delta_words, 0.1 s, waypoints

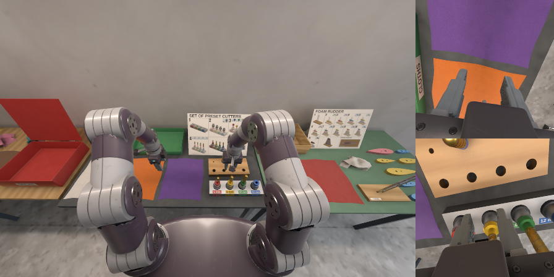R 125 687 401, 0 100 0, 100 0 -1, 36. L -258 670 410, 1 100 0, -1 0 -100, 52. Base. Head 0 48. Camera 838, 0 74 67, 100 0 0

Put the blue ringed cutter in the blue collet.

R left 7 down 1 away 34 tipaway 1 L up 1 ccw 1 E503499
